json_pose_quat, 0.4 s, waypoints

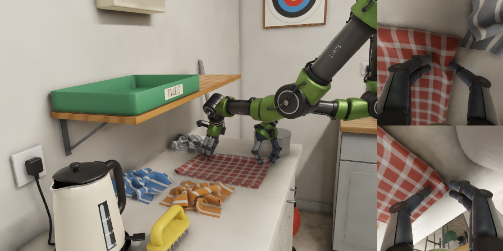R 423 -64 21, -1 0 -100, -68 -74 1, 35, tips 0 -26 145, 12 26 146, -12 25 146. L 663 -56 22, 26 7 -96, -1 -100 -8, 34, tips 0 26 146, 12 -24 146, -12 -25 147. Base. Camera 176 1068 482, 44 -86 -26, -89 -44 -5
{"right": {"position": [0.423, -0.064, 0.021], "rotation": [0.001, 0.932, -0.362, -0.006], "gripper": 0.035, "thumb": [0.000, -0.026, 0.145], "index": [0.012, 0.026, 0.146], "middle": [-0.012, 0.025, 0.146]}, "left": {"position": [0.663, -0.056, 0.022], "rotation": [0.038, -0.991, 0.009, -0.130], "gripper": 0.034, "thumb": [0.000, 0.026, 0.146], "index": [0.012, -0.024, 0.146], "middle": [-0.012, -0.025, 0.147]}, "base": [0.000, 0.000, 0.000]}

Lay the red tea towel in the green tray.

{"right": {"position": [0.426, -0.061, 0.029], "gripper": 0.034, "middle": [-0.012, 0.026, 0.146]}, "left": {"position": [0.654, -0.056, 0.030], "rotation": [0.039, -0.985, 0.008, -0.167], "gripper": 0.033, "thumb": [0.000, 0.027, 0.146], "index": [0.012, -0.025, 0.146]}, "base": [0.000, 0.000, -0.001]}
